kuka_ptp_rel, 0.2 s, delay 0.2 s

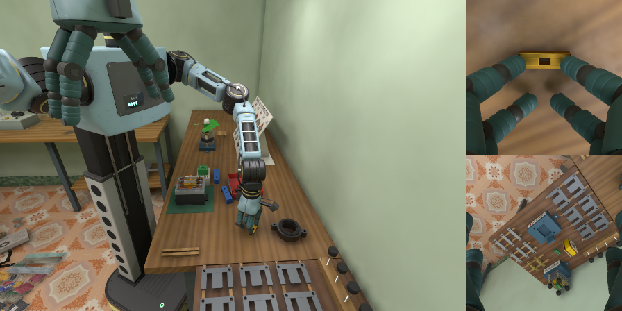R joints 135 61 -99 100 -62 115 144, 400 -299 507, 0 0 -100, 18 98 0, 112, tips 19 -66 131, 19 66 131, -19 66 132, -19 -66 131. L joints 72 5 -111 60 -96 61 -33, 494 18 20, 1 -1 -100, -4 -100 1, 27, tips 19 20 130, 19 -22 131, -19 -14 129, -19 13 129. Torso joints 791. Base. Camera 659 -496 582, -36 80 -48, 90 43 3

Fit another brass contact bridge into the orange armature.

R: PTP_REL {A1 0.06, A2 0.09, A3 0.03, A4 0.13, A5 0.04, A6 0.03, A7 0.07}
L: PTP_REL {A1 2.39, A2 1.66, A3 0.59, A4 3.98, A5 0.32, A6 1.67, A7 1.65}
L: GRIP(9.5)
L: SET_thumb({thumb_x 0.0, thumb_y -1.1, thumb_z -0.2})
L: SET_index({index_x 0.0, index_y 2.9, index_z -0.7})
L: SET_middle({middle_x 0.0, middle_y 2.4, middle_z -0.5})
L: SET_ring({ring_x 0.0, ring_y -2.8, ring_z -0.5})
